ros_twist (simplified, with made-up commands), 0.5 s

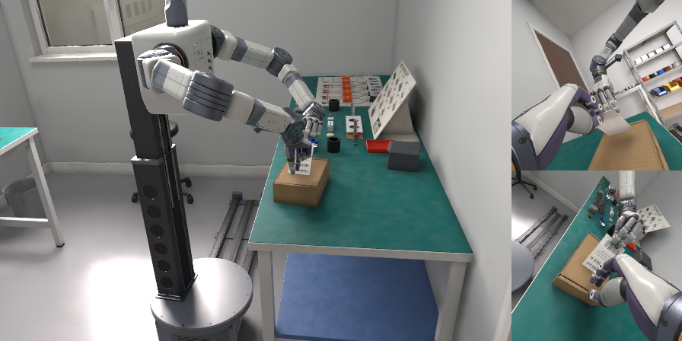R 444 -113 140, 0 0 -100, 9 100 0, 10, tips 15 34 125, 23 59 125, 7 59 125, -10 40 66, -21 39 60. L 455 19 172, -7 -80 -60, -15 60 -78, 0, tips 14 -42 123, 23 -50 125, 7 -54 125, -10 -43 56, -22 -42 51. Base. Camera 665 -1367 764, -24 86 -44, 97 24 -6

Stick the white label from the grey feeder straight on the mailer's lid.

right_twist: {linear: {x: 0.000, y: 0.004, z: -0.003}, angular: {x: 0.00, y: 0.00, z: 0.00}}
right_gripper: {position: 0.010}
right_thumb: {thumb_x: 0.000, thumb_y: 0.000, thumb_z: 0.000}
right_index: {index_x: 0.000, index_y: 0.000, index_z: 0.000}
right_middle: {middle_x: 0.000, middle_y: 0.000, middle_z: 0.000}
right_ring: {ring_x: 0.000, ring_y: 0.000, ring_z: 0.000}
right_little: {little_x: 0.000, little_y: 0.000, little_z: 0.000}
left_twist: {linear: {x: -0.018, y: 0.004, z: -0.017}, angular: {x: -0.02, y: -0.25, z: -0.12}}
left_gripper: {position: 0.000}
left_thumb: {thumb_x: 0.000, thumb_y: 0.000, thumb_z: 0.000}
left_index: {index_x: 0.000, index_y: 0.000, index_z: 0.000}
left_middle: {middle_x: 0.000, middle_y: 0.000, middle_z: 0.000}
left_ring: {ring_x: 0.000, ring_y: 0.000, ring_z: 0.000}
left_little: {little_x: 0.000, little_y: 0.000, little_z: 0.000}
cmd_vel: {linear: {x: 0.000, y: 0.000}, angular: {z: 0.000}}
